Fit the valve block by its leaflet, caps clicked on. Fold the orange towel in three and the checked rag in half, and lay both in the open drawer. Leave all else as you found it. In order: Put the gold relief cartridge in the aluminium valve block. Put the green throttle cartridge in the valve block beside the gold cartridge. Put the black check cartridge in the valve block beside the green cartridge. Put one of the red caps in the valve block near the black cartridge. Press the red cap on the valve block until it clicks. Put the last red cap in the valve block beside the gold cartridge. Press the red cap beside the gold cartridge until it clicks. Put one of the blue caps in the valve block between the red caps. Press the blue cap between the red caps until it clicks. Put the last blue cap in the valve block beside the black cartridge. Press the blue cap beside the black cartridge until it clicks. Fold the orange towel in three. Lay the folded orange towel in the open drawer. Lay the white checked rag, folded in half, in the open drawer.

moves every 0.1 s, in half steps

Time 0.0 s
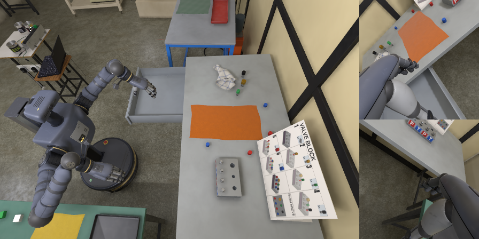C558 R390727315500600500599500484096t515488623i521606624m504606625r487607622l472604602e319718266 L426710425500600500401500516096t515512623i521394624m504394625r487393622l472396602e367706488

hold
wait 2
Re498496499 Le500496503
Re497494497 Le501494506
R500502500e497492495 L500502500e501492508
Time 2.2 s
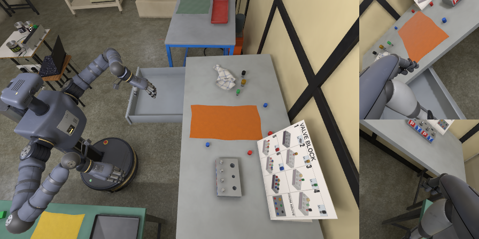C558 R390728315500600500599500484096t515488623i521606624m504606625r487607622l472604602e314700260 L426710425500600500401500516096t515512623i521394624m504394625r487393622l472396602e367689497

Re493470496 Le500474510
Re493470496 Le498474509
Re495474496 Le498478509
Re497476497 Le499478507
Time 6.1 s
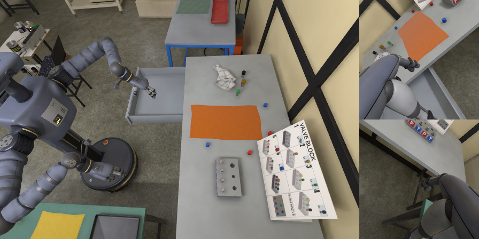C558 R390727315500600500599500484096t515489623i523603625m506605625r490540569l478538562e311680259 L425710426500600500401500516096t515511623i523397625m506395625r490460566l478461559e366672503

R474470491500518500500t500512501i501486500m500488500 L463520568500490500500t500489501i500514500m500512500
R468466492500520500500t500513500i501489500m500488500 L455522580500488500500t500487500i500511500m500512500
R472470493498518499500t500512500i500488500m500488500 L455522580500486500500t500488500i500512500m500512500
R484482494t500513500i500494500m500488500 L458522577500486500500t500488500i500506500m500512500
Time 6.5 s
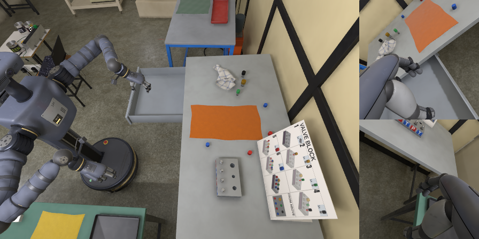C558 R384721313501600500596499471067t515505624i524585625m506589625r490540567l478539560e308678258 L417715441500600500400501507067t515495624i524415625m506411625r490460566l478461559e354676515

Rt500506500i500495500m501495500 L459524575502488501500t500495500i500505500m500505500e427508548
Rt500504500i500497500m501495500 L458524577502488501500t500496500i500503500m500505500
Rt500504500i500496500r500500499 L463520568500488500500t500499500i500501500m500501500
Rt500499500i500499500m500499500 L478512539t500487499i499506500m500507499r500500499l501500499
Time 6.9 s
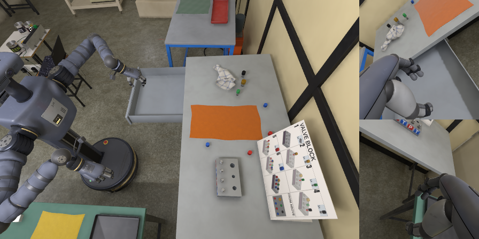C558 R383720313500600500595499470052t515513624i524579625m507581625r490540566l478539560e308678258 L408720457501600500400501497054t515488624i524420625m506419625r490460566l478461559e338678524

Rt500506500i500497500m500496500 Lt500497500i500501500m500502500r500499500l501500500
Rt500501500i500501500m500499500 L501500498
Rt500501500i500501500 Lr500500501
R500500500t500498500 Li500499500
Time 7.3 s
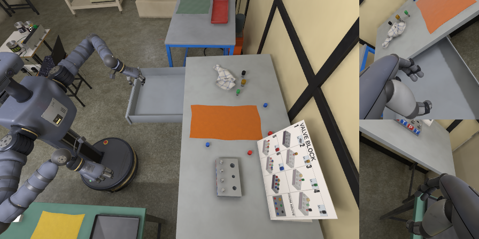C558 R384720313500600500595500470049t515516624i524579625m507579625r490540566l478539560e308678258 L407720459500600500400500497048t515485624i524421625m506421625r490459566l479461559e336679525

Lt500501500
L500498503
R499500502
hold
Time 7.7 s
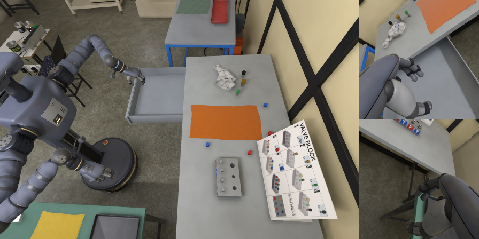C558 R383720313500600500595500470050t515514624i524579625m507579625r490540566l478539560e308678258 L407720459500600500400500497049t515485624i524421625m506421625r490460566l479461559e336679525

R500498500
hold
hold
B503500500
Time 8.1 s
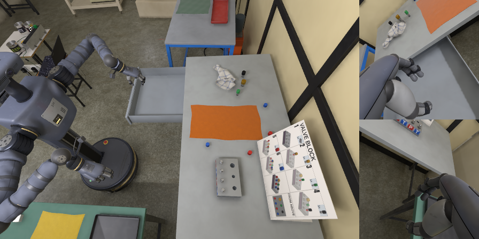C558 R383720313500600500595500470050t515514624i524579625m507579625r490540566l478539560e308678258 L407720459500600500400500497049t515485624i524421625m506421625r490460566l479461559e336679525

B509500501
B517500502
B524500503
B532500504
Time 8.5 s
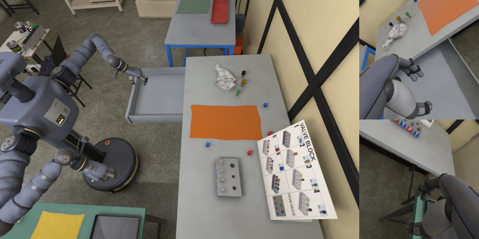C558 R390720313501600500595499470050t515514624i524579625m507579625r490540566l478539560e315678257 L413720458501600500400501496049t515485624i524421625m506421625r490460566l479461559e342679524

L503502500 B540500504
B546500505
B552500506
B557500507
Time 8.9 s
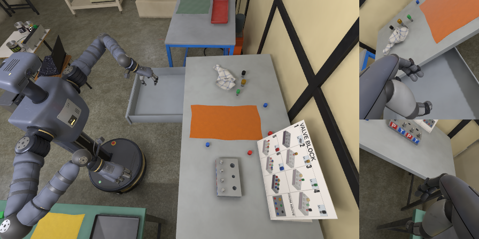C558 R410720311501600500596499471050t515514624i524579625m507579625r490540566l478539560e336678254 L431720457501600500400501495049t515485624i524421625m506421625r490460566l479461559e359679522

B562500507
B565501507
B568501508
B570501506
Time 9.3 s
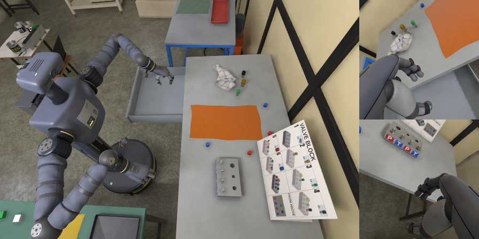C558 R440720310500600500596499474050t515514624i524579625m507579625r490540566l478539560e367678252 L458720457500600500400500493049t515485624i524421625m506421625r490460566l479461559e384679520

B572500505
B572500506
B571501508
B568501509
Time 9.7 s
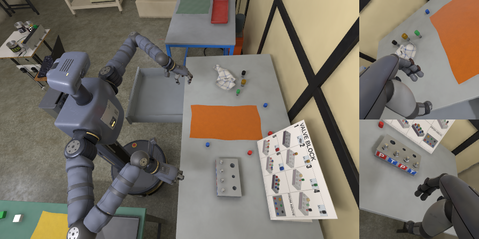C558 R473720308500600500597500476050t515514624i524579625m507579625r490540566l478539560e401678249 L487720455500600500400500491049t515485624i524421625m506421625r490460566l479461559e412679517

B566501506
B562500505
B558500505
B553500506
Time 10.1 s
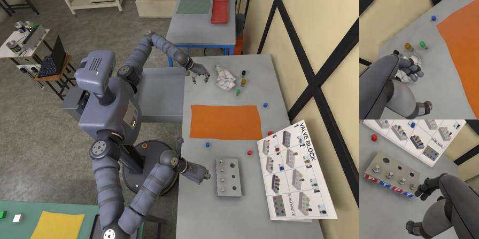C558 R501720308500600500597500477050t515514624i524579625m507579625r490540566l478539560e430678247 L513720455500600500401500489049t515485624i524421625m506421625r490460566l479461559e437679515

B548500506
B541500505
B534500504
B526500503
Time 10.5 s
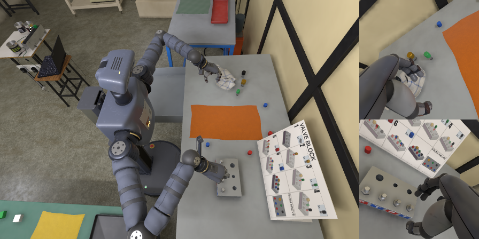C558 R521720309500600500598500479050t515514624i524579625m507579625r490540566l478539560e451678246 L531720456500600500401500487049t515485624i524421625m506421625r490460566l479461559e453679515

B518500502
B510500501
B504500498
B500500487
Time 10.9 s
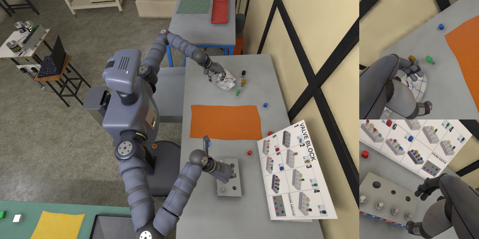C558 R526720308500600500598500479050t515514624i524579625m507579625r490540566l478539560e456678246 L536720456500600500401500487049t515485624i524421625m506421625r490460566l479461559e458679515

B499500471
R500500497500502500500 B499500454
R499502494 L502500494 B500500442
L502500494 B500500434
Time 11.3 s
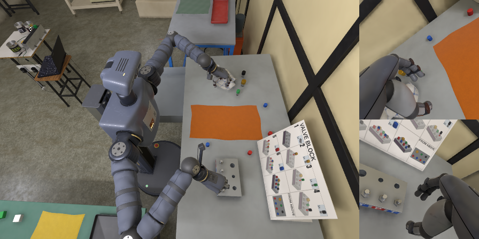C558 R516720295500600499594500467050t515514624i524579625m507579625r490540566l478539560e440678242 L543720440500600500400500499049t515485624i524421625m506421625r490460566l479461559e474679508

B500500431
B500500433
B500500439
B499500450
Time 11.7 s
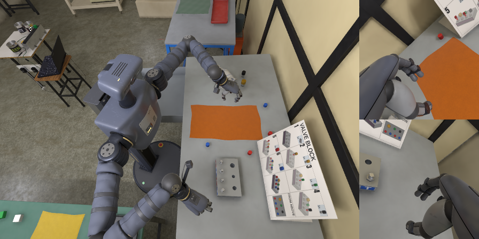C558 R497720276500600499586500449050t515514624i524579625m507579625r490540566l478539560e411678239 L553720413500600500402500519049t515485624i524421625m506421625r490460566l479461559e498679493

B499500464
B500500481
R502498504 L499500504
L501500506
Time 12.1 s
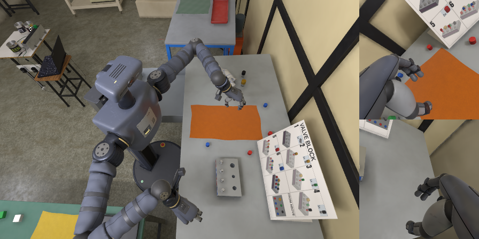C558 R489720271500600500582500443050t515514624i524579625m507579625r490540566l478539560e401678240 L554720403500600500403500526049t515485624i524421625m506421625r490460566l479461559e506679487

hold
R500500500
hold
hold
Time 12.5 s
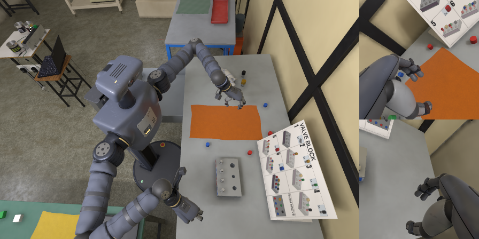C558 R489720271500600499582500443050t515514624i524579625m507579625r490540566l478539560e402678240 L554720404500600500403500526049t515485624i524421625m506421625r490460566l479461559e505679487

hold
hold
L518510538500496500500t500502500i500498500m500498500
L534522575500490500500
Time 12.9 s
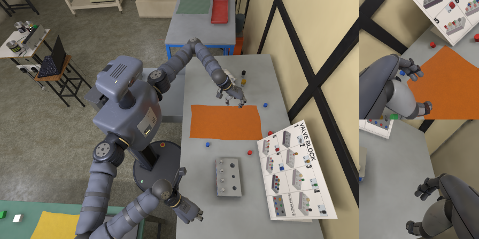C558 R490720271500600500582500443050t515514624i524579625m507579625r490540566l478539560e402678240 L556721406500600500403500525050t515486624i524421625m506421625r490460566l479461559e503679489

L540526593500488500500i500498500
L542526594500488500500
L543526590500488500500
L543526587500490500500
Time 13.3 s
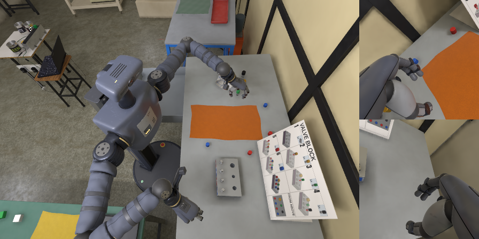C558 R490720271500600499582500443050t515514624i524579625m507579625r490540566l478539560e402678240 L565727426500600500401500516053t515487624i524419625m506419625r490460566l479461559e493682496

L541526588500490500500
L540526590500488500500
L542524591501488498500
L543526590501488498500
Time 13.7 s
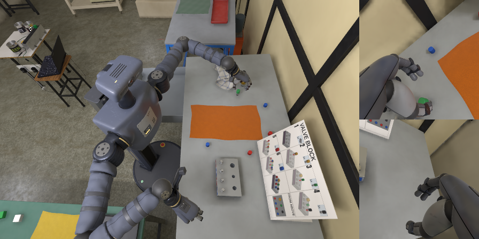C558 R490720271500600499582500443050t515514624i524579625m507579625r490540566l478539560e402678240 L575733448500600500400500507053t515487624i524419625m506419625r490460566l479461559e487682499

L541526588500488500500
L541526588500488500500
L541524588501488498500
L541526588501488498500
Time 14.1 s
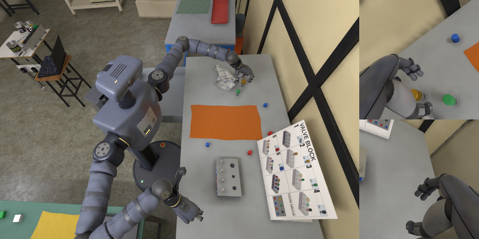C558 R490720271500600499582500443050t515514624i524579625m507579625r490540566l478539560e402678240 L583738465500600500400500499053t515487624i524419625m506419625r490460566l479461559e486682499

L538528583
L533530571500496500500
L520520542
L506506515501498498500
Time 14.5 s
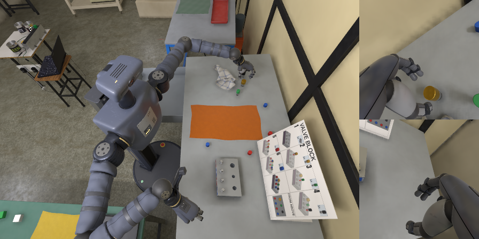C558 R490720271500600499582500443050t515514624i524579625m507579625r490540566l478539560e402678240 L590744480500600500400500495053t515487624i524419625m506419625r490460566l479461559e489682498

hold
L498498499
L500504500t500495500i500504500m500504500
L502528501i500505500m500505500
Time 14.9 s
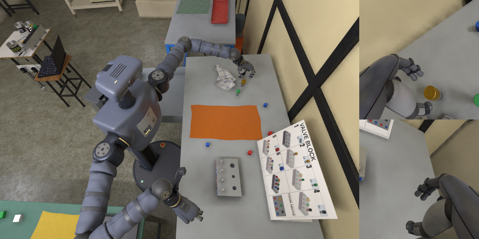C558 R489720271500600499582500443050t515514624i524579625m507579625r490540566l478539560e402678240 L590745480500600500400500495049t515485624i524421625m506421625r490460566l479461559e489682498

L502550501t500499500i500501500m500501500
L500556500t500495500i500502500m500502500r500500499
L500548500t500499500
L499528502t500496500i500503500m500503500
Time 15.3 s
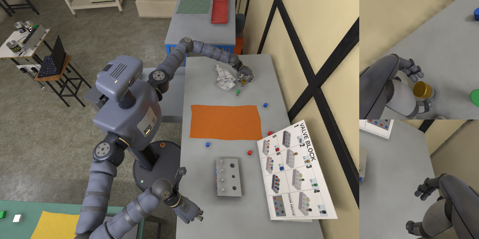C558 R490720271500600499582500443050t515514624i524579625m507579625r490540566l478539560e402678240 L590756480500600500400500495043t515482624i524423625m506424625r490460566l479461559e491683497

Lt500501500i500501500m501501500
hold
Lt500497500i500504500m500504500
Lt500495500i500505500m500505500
Li500505500m500505500
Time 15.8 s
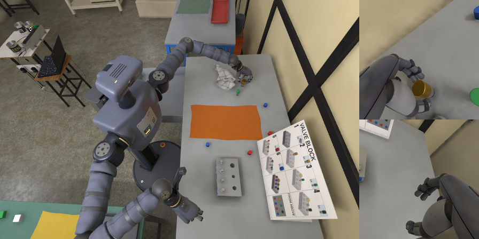C558 R490720271500600499582500443050t515514624i524579625m507579625r490540566l478539560e402678240 L590756480500600500400500495037t515479624i524427625m506428625r490460566l479461559e491683497

Lt500496500i500505500m500505500
Lt500496500i500505500m500505500
Lt500496500i500505500m500505500
Lt499500500i500505500m500501500
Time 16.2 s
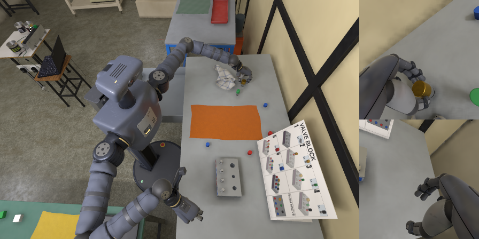C558 R490720271500600499582500443050t515514624i524579625m507579625r490540566l478539560e402678240 L590756480500600500400500495028t515476625i524433626m506433626r490460566l479461559e491683497

Lt500499500i500501500m500501500
Lt500494498i500502499m500503498
Lt501488497i499503498m500505498r500500497l500500498
Lt501486497i499505499m500506498
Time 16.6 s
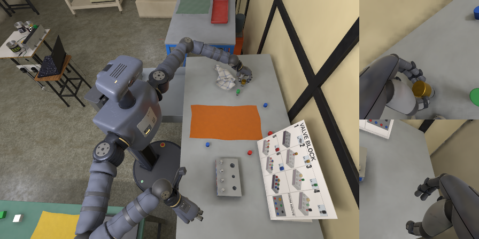C558 R490720271500600499582500443050t515514624i524579625m507579625r490540566l478539560e402678240 L590756480500600500400500495026t515475624i524434625m507434625r490460565l479461559e491683497

Lt501488498i499505499r500500497l501500497
Lr500500497
Ll501499497
Lt501489497r500500497
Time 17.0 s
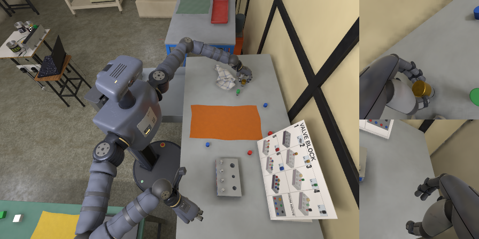C558 R490720271500600499582500443050t515514624i524579625m507579625r490540566l478539560e402678240 L590756480500600500400500495026t515474624i524434625m507433625r491460561l480460555e491683497

hold
Lr500500497l500500498
L501500498
hold
L500500497r499499499l500499499
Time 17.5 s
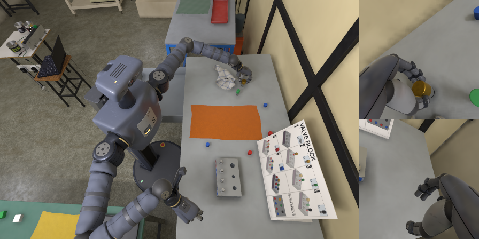C558 R490720271500600499582500443050t515514624i524579625m507579625r490540566l478539560e402678240 L590756480500600500400500495026t515474624i524434625m507434625r491460558l479460553e491683497

hold
hold
Lr500499499l500499499
L500476500
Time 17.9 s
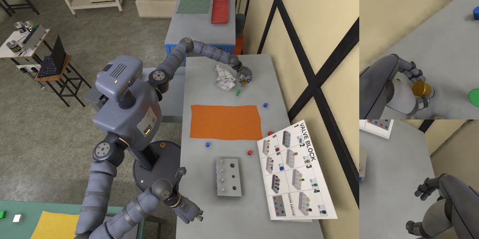C558 R490720271500600499582500443050t515514624i524579625m507579625r490540566l478539560e402678240 L590756480500600500400500495026t515474624i524434625m507434625r490459557l479459552e491683497

L500430500
L499398492r500498499
L492390481500502500500
L486414455500506500500
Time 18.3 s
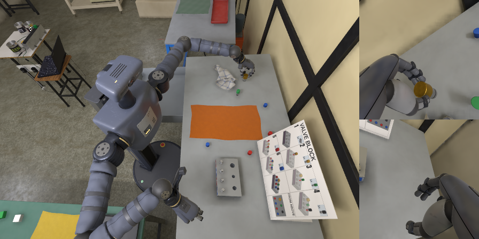C558 R490720271500600499582500443050t515514624i524579625m507579625r490540566l478539560e402678240 L589735477500600500400500496025t516474624i523435625m507433626r490457556l478458551e488682498

L477454421500510500500
L472486399500514500500
L470498392499516502500
L470498392499516502500
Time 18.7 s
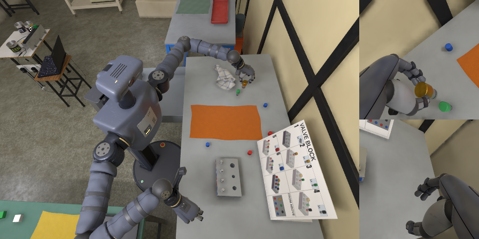C558 R490720271500600499582500443050t515514624i524579625m507579625r490540566l478539560e402678240 L583732456500600500400500506025t516474624i523435625m507433626r490457556l478458551e488681498

L470496392500514500500
L470498392500514500500
L468500394500514500500
L468500394499514502500
